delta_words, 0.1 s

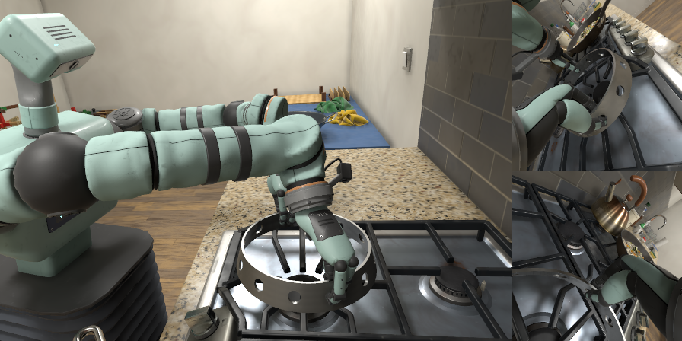R 82 331 360, 1 100 0, 27 0 -96, 0, tips 12 32 105, 16 42 105, 3 42 104. L 26 334 566, 0 100 0, -26 0 96, 0, tips 13 -35 104, 16 -46 105, 3 -48 105. Base. Camera 547, -3 38 92, 100 7 0

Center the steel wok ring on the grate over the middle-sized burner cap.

R right 5 down 1 near 7 ccw 5 open 1t503523490i500487494m501497498 L left 12 down 1 near 13 ccw 5 open 1t503482492i500512495m500507497 B500500500
